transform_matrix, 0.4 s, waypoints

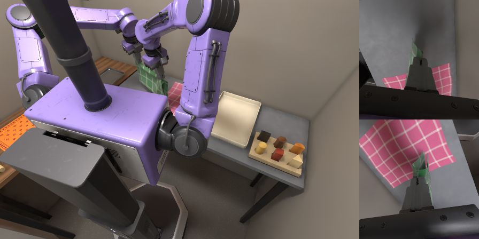R 417 -15 212, 14 -7 -99, -85 51 -15, 2. L 515 148 211, 21 7 -98, 83 -53 14, 2. Base. Camera -206 -308 693, 62 21 -76, 30 -95 -2
right matrix: -0.513 -0.847 0.136 0.417 -0.858 0.508 -0.075 -0.015 -0.006 -0.155 -0.988 0.212; gripper: 0.002
left matrix: 0.511 0.833 0.210 0.515 0.843 -0.534 0.068 0.148 0.169 0.142 -0.975 0.211; gripper: 0.002
base: 0.000 0.000 0.000

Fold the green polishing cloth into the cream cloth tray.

right matrix: -0.522 -0.843 0.130 0.415 -0.853 0.515 -0.084 -0.017 0.004 -0.155 -0.988 0.210; gripper: 0.006
left matrix: 0.518 0.828 0.216 0.516 0.838 -0.541 0.065 0.146 0.171 0.147 -0.974 0.211; gripper: 0.005
base: 0.000 0.000 -0.001
